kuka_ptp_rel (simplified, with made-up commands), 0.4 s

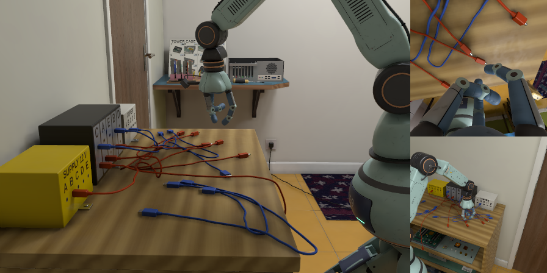R joints 24 17 105 -1 50 108, 395 -204 897, -6 -7 -100, -64 -76 10, 31, tips 0 28 103, 18 10 146, -18 10 147. Torso joints 185. Base. Camera 405 944 1160, 2 -96 -26, -100 -2 -1

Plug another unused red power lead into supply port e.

PTP_REL {A1 -0.75, A2 3.87, A3 1.10, A4 -0.73, A5 -4.70, A6 0.16}
GRIP(30.4)
